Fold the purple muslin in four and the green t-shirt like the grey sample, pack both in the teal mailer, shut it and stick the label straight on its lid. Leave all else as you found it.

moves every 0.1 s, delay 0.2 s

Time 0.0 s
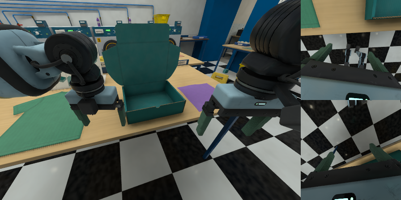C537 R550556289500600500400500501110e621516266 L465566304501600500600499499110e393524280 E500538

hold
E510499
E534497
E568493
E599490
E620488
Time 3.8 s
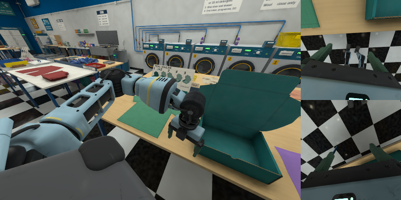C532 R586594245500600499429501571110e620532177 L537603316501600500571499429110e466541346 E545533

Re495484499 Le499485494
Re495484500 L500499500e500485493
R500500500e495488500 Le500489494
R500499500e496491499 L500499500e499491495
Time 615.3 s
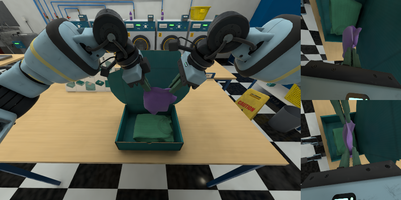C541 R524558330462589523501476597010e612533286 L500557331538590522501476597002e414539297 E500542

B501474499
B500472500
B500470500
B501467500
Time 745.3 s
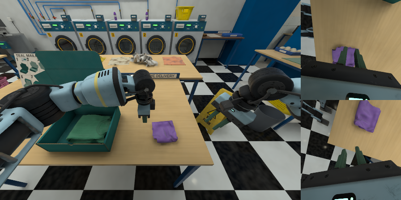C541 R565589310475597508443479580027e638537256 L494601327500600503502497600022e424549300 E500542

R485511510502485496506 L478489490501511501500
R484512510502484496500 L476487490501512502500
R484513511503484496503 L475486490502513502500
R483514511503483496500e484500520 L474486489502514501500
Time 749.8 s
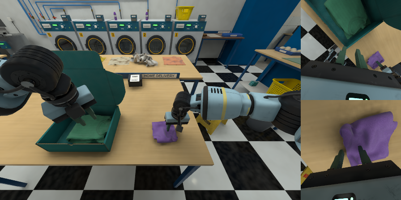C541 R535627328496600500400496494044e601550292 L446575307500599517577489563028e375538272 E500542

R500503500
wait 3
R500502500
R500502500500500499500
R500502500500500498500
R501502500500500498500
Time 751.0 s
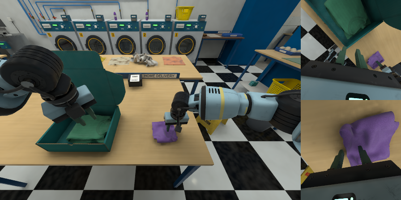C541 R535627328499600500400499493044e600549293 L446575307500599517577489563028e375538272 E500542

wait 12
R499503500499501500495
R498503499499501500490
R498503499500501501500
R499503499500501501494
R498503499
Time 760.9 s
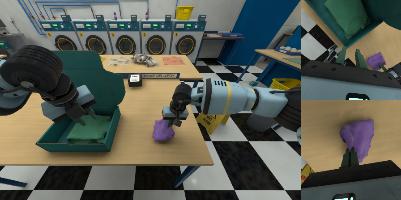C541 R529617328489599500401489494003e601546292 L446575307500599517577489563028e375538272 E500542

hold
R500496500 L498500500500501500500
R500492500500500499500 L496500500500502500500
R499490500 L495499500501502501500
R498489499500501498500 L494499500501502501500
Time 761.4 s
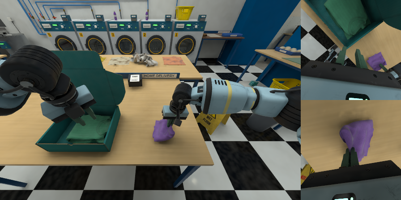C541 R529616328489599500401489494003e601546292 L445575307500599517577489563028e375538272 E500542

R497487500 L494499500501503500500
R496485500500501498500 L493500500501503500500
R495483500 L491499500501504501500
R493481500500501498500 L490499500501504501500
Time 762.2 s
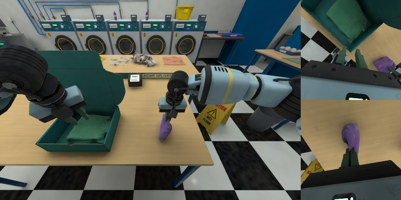C541 R525602327495600500400495497003e596539294 L438574307500598520584489554028e370539266 E500542

R482476499 L487498500502506502500
R479476500500501498500 L487499500501506502500
R476478499500501497500 L488499500501505501500
R474478499 L488499501501505501500
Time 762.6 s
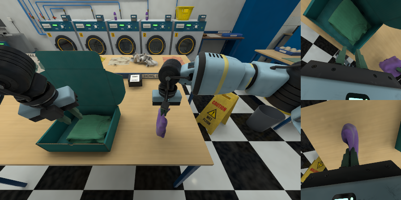C541 R517591327499600500400499498003e587531297 L432574307499597522589490545028e366539260 E500542

R475481499500501498500 L489499500501505501500
R476482500 L491498500501504501500
R477484499500501498500 L492499500501504501500
R478486499 L492499500501504501500
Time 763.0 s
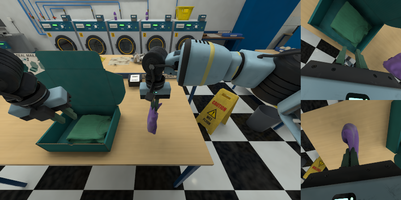C541 R506582327502600500400502500003e575526298 L427573307500597524592491539028e364540256 E500542

R480488500501500499500 L493499500501503500500
R483490500501500499500 L494499500501502500500
R485491500500500499500 L495500500501502501500
R487492500 L496500500500502501500
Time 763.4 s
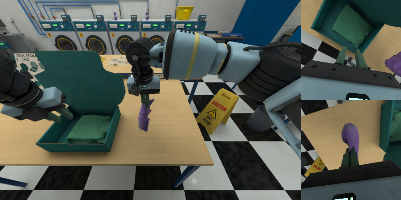C541 R498577327504600500400504500003e567524298 L425573307500597525593491534028e363540253 E500542

R492495500
L499500500
R500500500
hold
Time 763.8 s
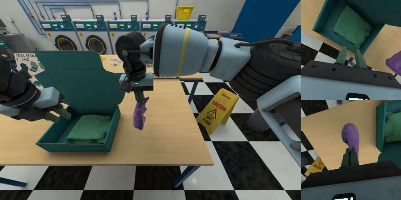C541 R493574327505600500400505500003e561523298 L423573307500597525594491532028e362540252 E500542

hold
hold
hold
hold
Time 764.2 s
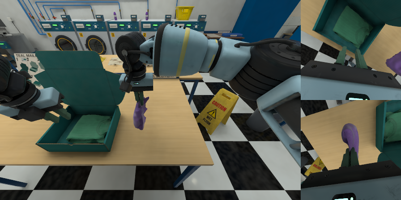C541 R493574327505600500400505500003e561523298 L423573307500597525594492532028e362540252 E500542

hold
hold
hold
hold
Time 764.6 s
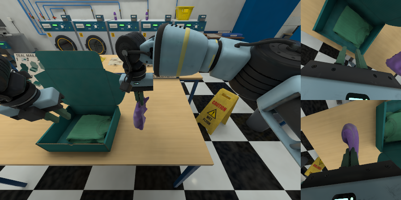C541 R493574327505600500400505500003e561523298 L423573307500597525594492532028e362540252 E500542

hold
hold
hold
hold
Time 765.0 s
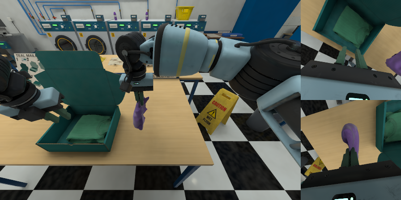C541 R493574327505600500400505500003e561523298 L423573307500597525594492532028e362540252 E500542

hold
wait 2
B500502500
B500505500
L499500500 B501508500
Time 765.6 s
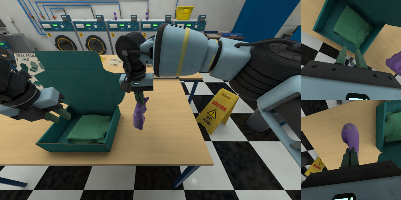C541 R493574327505600500400505500003e561523298 L423573307500597525594492532028e362540252 E500542

B501512500
B501516500
B502519500
B502522500
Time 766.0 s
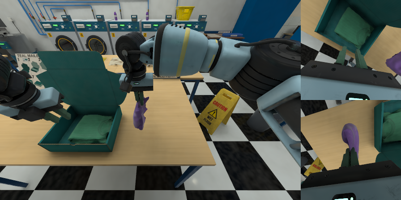C541 R493574327505600500400505500003e560523298 L423573307500597525594492532028e361540252 E500542

B502525500
B502528500
B503530500
B503533500
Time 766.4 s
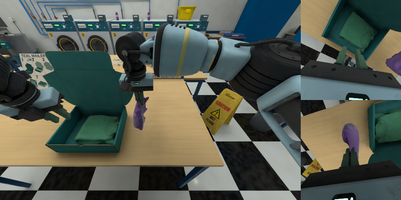C541 R493574327505600500400505500003e559523298 L423573307500597525594492532028e360540252 E500542

B503534500
B503536500
B503537500
B503538500
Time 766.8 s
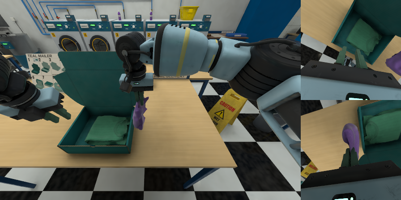C541 R493574327505600500400505500003e561523298 L423573307500597525594492532028e362540251 E500542

B503539500
B503539500
B503539500
B503538500
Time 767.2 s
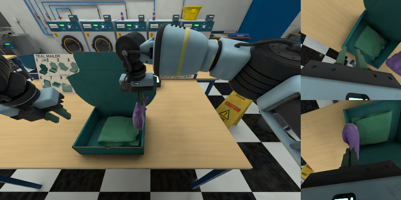C541 R493574327505600500400505500003e561523298 L423573307500597525594492532028e362540252 E500542

B503537500
B503537500
B503535500
B503533500
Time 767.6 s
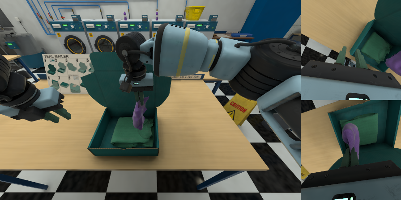C541 R493574327505600500400505500003e561523298 L423573307500597525594492532028e362540252 E500542

B503531500
B502528500
B502525500
B502522500
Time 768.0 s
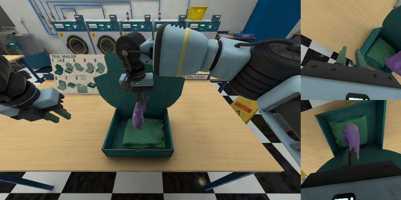C541 R493574327505600500400505500003e561523298 L423573307500597525594491532028e362540252 E500542

B502519500
B501517500
B501513500
B501509500
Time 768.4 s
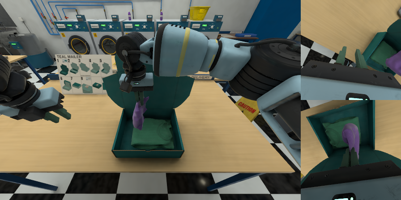C541 R493574327505600500400505500003e560523298 L423573307500597525594491532028e361540251 E500542

B501506500
hold
hold
hold
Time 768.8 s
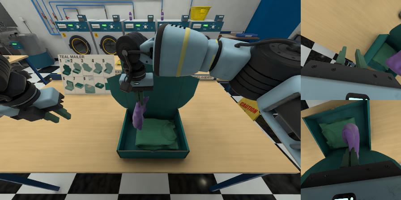C541 R493574327505600500400505500003e561523298 L423573307500597525594491532028e362540252 E500542

hold
hold
hold
hold
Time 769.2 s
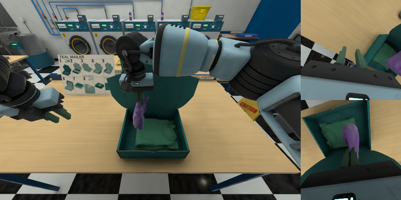C541 R493574327505600500400505500003e561523298 L423573307500597525594492532028e362540252 E500542

hold
hold
R497502498500500501500
R495503496500500502500
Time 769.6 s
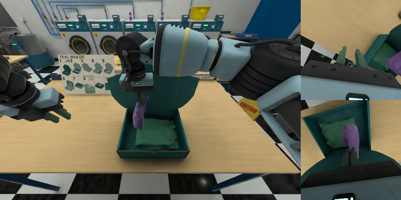C541 R493574327505600500400505500003e561523298 L423573307500597525594492532028e362540252 E500542

R494504495500500503500
R494505495500500504500
R495506494500500504500
R495507494500500504500
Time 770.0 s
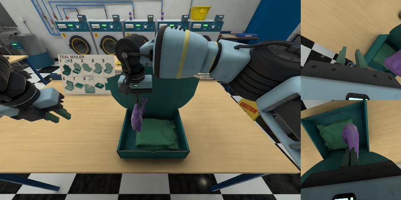C541 R491576325501600500400501500003e562524298 L423573307500597525594492532028e362540252 E500542

R495508494500500504500
R495508495500500504500
R496509495500500505500
R497511495500500506500
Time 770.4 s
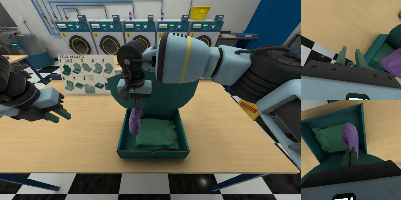C541 R489579323495600500400495500003e564526299 L423573307500597525594492532028e362540252 E500542

R500513496499500506500
R502515496499500506500
R505518497500500506500
R507518497500500506500
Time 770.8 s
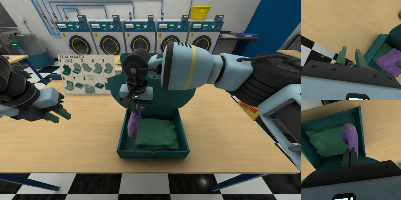C541 R488585321486599500401486500003e569531299 L423573307500597525594491532028e362540252 E500542

R510518498500500505500
R512517499500501504500
R515516500
R517514500500500502500
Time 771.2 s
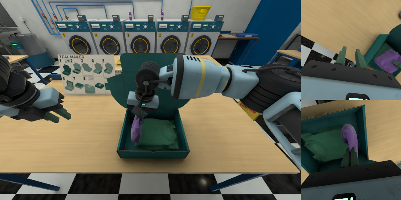C541 R492592320479598500402479501003e576536299 L423573307500597525594491532028e362540251 E500542

R519514500
R520514500500500501500
R518515500
R517515500e515505496
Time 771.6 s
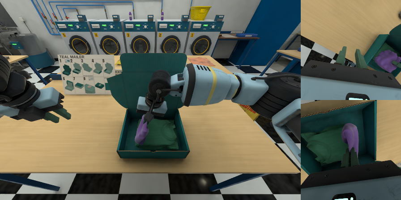C541 R500599320476597500403476501003e586541298 L423573307500597525594491532028e362540251 E500542

R517514500e513503496
R516514500
R515513500500500499500
R513512500
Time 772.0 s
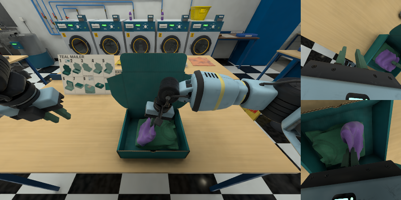C541 R507604320476597500403476501003e591543296 L423573307500597525594491532028e362540252 E500542

R512511501500500499500
R511510500500500498500
R509509500
R508508500500500498500
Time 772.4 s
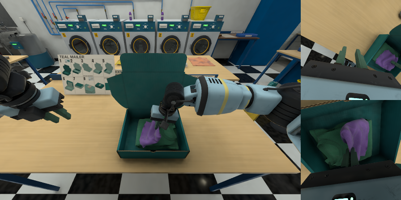C541 R513610320478598500402478501003e596545295 L423573307500597525594492532028e362540252 E500542

R507507500
R506506500500500499500
R506505500500500499500
R505505500500500498500
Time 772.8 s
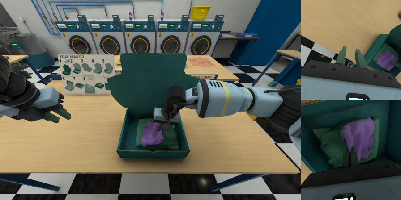C541 R516613320480598500402480501003e598547294 L423573307500597525594492532028e362540252 E500542

R505504500
R504504500500500499500
hold
hold
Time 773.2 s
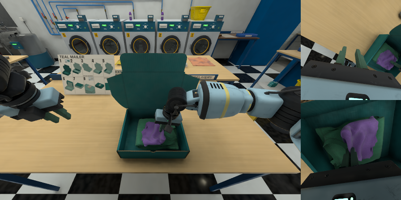C541 R518615320482598500402482501003e598547294 L423573307500597525594492532028e362540252 E500542

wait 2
R501502501500500499509
R502503501500500498516
R505502500500500496500
R509501500500500495500
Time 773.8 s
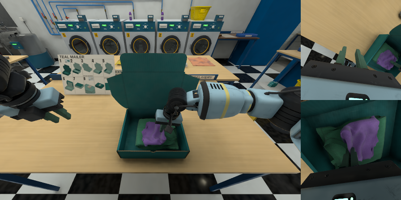C541 R519616320483599500401483501004e598547294 L423573307500597525594492532028e362540252 E500542

R511500500500500496500
R513500500500500496500
R513500500500500495500
R512499500500500495500
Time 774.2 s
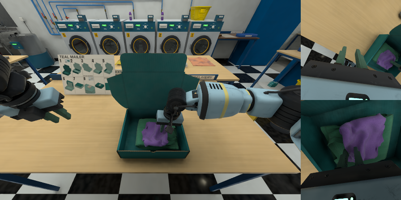C541 R522616320489599500401489501019e598546294 L423573307500597525594492532028e362540252 E500542

R511498500500500495500
R510496500500500495500
R508490500500500496500
R506483500500500498500
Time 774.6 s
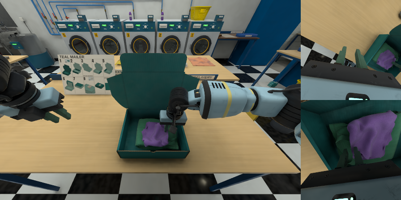C541 R528616320497600500400497501019e599544293 L423573307500597525594492532028e362540252 E500542

R503473501e503483498
R501465502e501479498
R502460504e502479497
R504461506500500501500e506482495
